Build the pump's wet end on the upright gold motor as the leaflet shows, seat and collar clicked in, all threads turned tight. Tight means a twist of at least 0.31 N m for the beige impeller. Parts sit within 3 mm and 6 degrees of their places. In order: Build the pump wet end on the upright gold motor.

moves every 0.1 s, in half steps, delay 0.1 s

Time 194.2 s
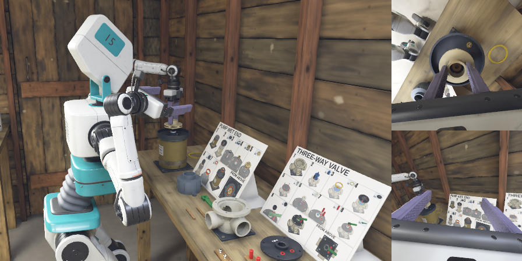C514 R484546542552507585579533449128e459615477 L474602690500600499541500591047e401533704

L500500500500518500490
L500500500500560500500
L500500500501594499500
L500500500501606499500
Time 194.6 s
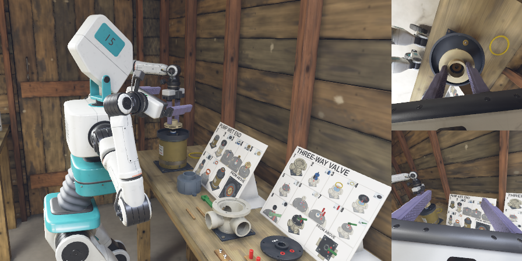C514 R484546542552507585579533449128e459615477 L474602690500600500574500568047e401536706

L500500500501608499500e503518514
L500500500500608500500
L500500500499608499500
L500500500499608499500
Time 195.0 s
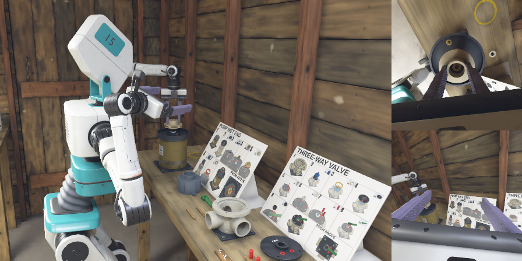C514 R484546542552507585579533449128e459615477 L474602690499600500600501493047e403540710

L500500500499608499500e500516511
L500500500499608499500
L500500500499610499500
L500500500499610499500
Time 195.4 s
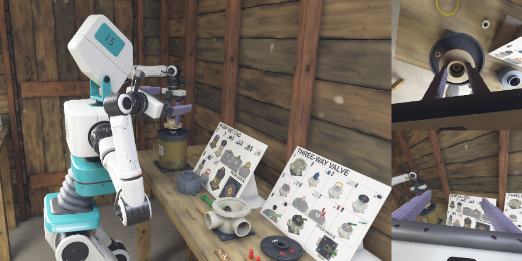C514 R484546542552507585579533449128e459615477 L474602690500600501562501422047e404544712

L500500500499608499500
L500500500499608499500e503514508
L500500500497608500500
L500500500497608500500
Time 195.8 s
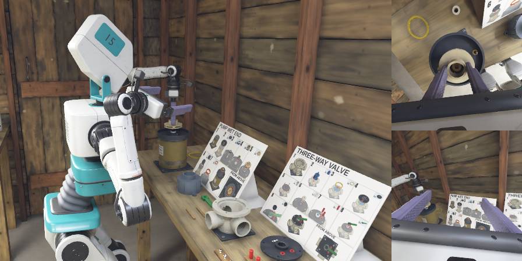C514 R484546542552507585579533449128e459615477 L474602690500600501485501401047e405548714

L500500500497608500500
L500500500497608500500e503514506
L500500500497608500500
L500500500499608501500
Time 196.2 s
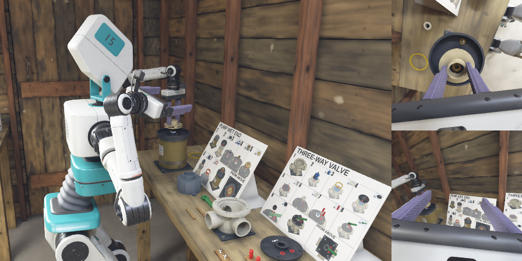C514 R484546542552507585579533449128e459615477 L474602690501600501418501443047e406552715

L500500500499610501500
L500500500499610501500e506510503
L500500500499608501500
L500500500499608501500
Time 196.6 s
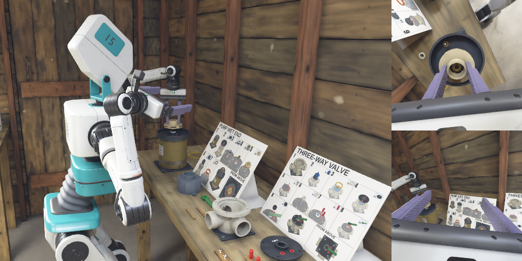C514 R484546542552507585579533449128e459615477 L474602690501600500402501522047e407555716

L500500500500608500500
L500500500500608500500e506508500
L500500500500608500500e500492497
L500500500500610500500
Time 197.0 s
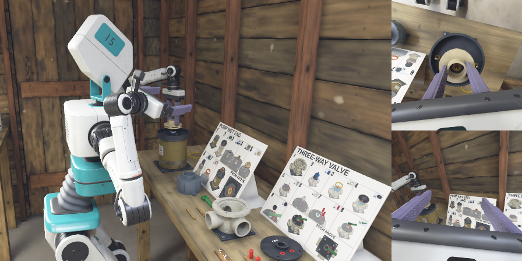C514 R484546542552507585579533449128e459615477 L474602690500600500449501586047e407556717

L500500500500610500500e503502500
L500500500501608499500
L500500500501592499500
L500500500500550500500
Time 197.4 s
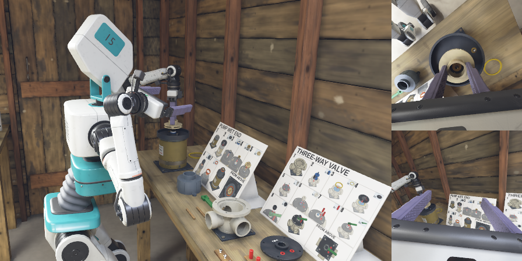C514 R484546542552507585579533449128e459615477 L474602690500600500524500597047e408558717

hold
hold
L500500500500500500511
hold
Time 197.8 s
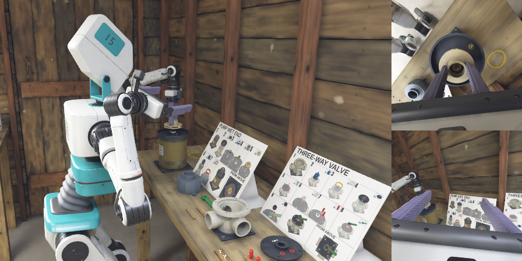C514 R484546542552507585579533449128e459615477 L474602690500600500530500595047e408558717

hold
hold
L500500500500498500500
L500500500500464500500
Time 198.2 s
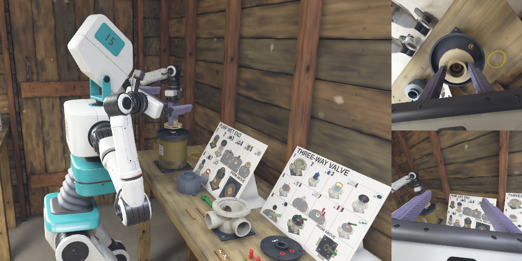C514 R484546542552507585579533449128e459615477 L474602690500600500529500596058e408558717

L500500500500420500500
L500500500500396500500e493484496
L500500500500392500500
L500498500500392500500
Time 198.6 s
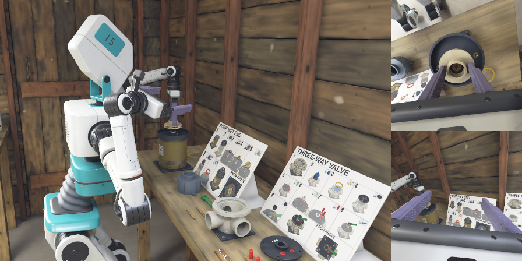C514 R484546542552507585579533449128e459615477 L474602690500600500461500592058e407556716

L500498500500392500500
L500500500500392500500e494482494
L499502499499392501500
L500500500500392500500
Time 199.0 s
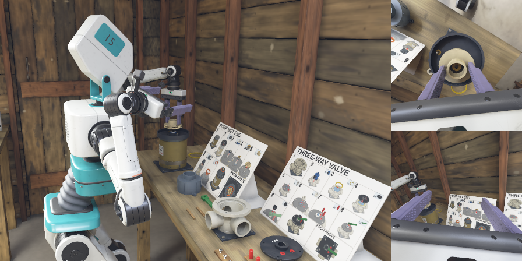C514 R484546542552507585579533449128e459615477 L474602690500600500406500534058e406553715

L500500500500392500500
L500498500500392500500e491482494
L500500500500392500500
L500500500500392500500
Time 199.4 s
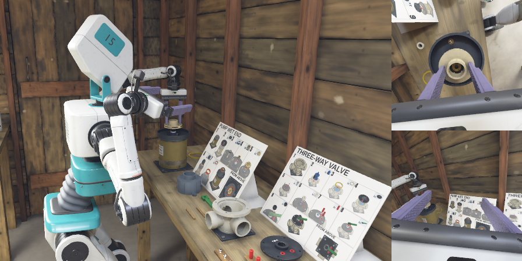C514 R484546542552507585579533449128e459615477 L474602690500600500411500455058e405549714

L500500500500390500500e493482493
L500498500500390500500
L500500500500392500500
L500502500500392500500e494482492
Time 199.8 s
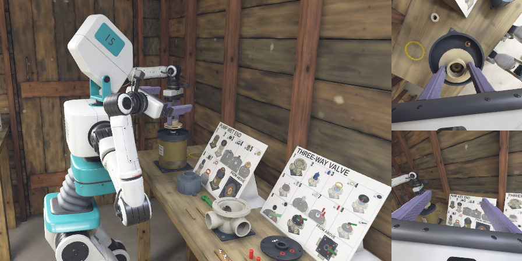C514 R484546542552507585579533449128e459615477 L474602690500600500473500404058e404546713

L500500500500392500500
L500498500500392500500
L500500500500392500500e494480489
L500500500500392500500
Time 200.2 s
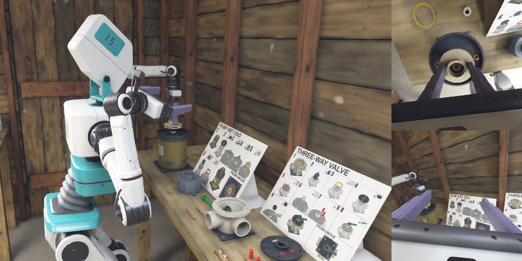C514 R484546542552507585579533449128e459615477 L474602690500600500552500415058e403542711

L500500500500392500500
L500500500500392500500
L500500500501392501500e495476482
L500500500501392501500e498488490
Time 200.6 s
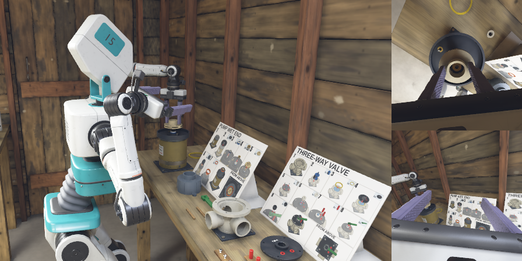C514 R484546542552507585579533449128e459615477 L474602690500600500598500480058e401537708

L500498500500392500500
L500500500500392500500e499502501
L500500500500392500500
L500502500499392501500
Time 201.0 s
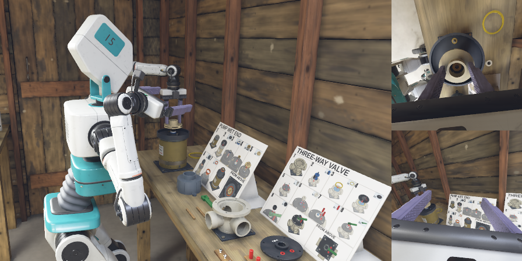C514 R484546542552507585579533449128e459615477 L474602690500600500582500558058e401537707

L500500500500394500500
L500498500500428500500
L500500500500472500500
L500500500
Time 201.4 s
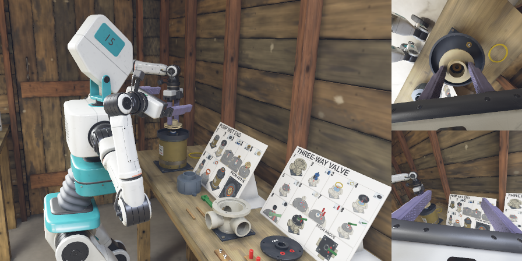C514 R484546542552507585579533449128e459615477 L474602690500600500541500591058e401534705

hold
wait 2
L500500500500500500460
L500500500500500500460
L500500500500500500460
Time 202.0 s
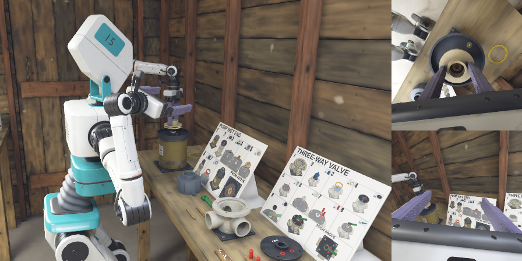C514 R484546542552507585579533449128e459615477 L474602690500600500541500591052e401534705

L500500500500500500460
L500500500500500500490
L500500500500500500490
L500500500500518500490
L500500500500560500500
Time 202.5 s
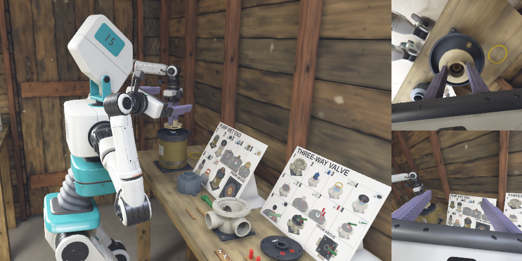C514 R484546542552507585579533449128e459615477 L474602690500600500546500589047e401534705

L500500500500594500500
L500500500500606500500
L500500500500608500500e504518513
L500500500500608500500
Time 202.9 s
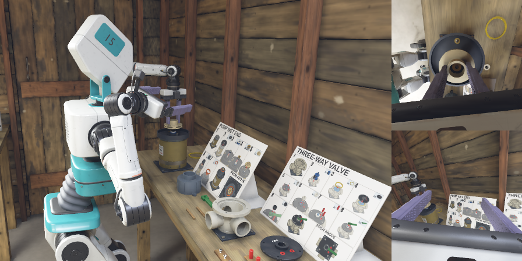C514 R484546542552507585579533449128e459615477 L474602690500600500594500533047e402539709

L500500500500608500500
L500500500500608500500
L500500500500608500500
L500500500500610500500e503514508
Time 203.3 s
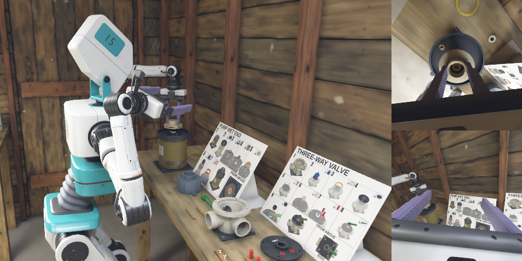C514 R484546542552507585579533449128e459615477 L474602690500600500589500454047e403544712

L499500499500610500500
L499500499500608500500
L499500499500608500500
L500500500500608500500
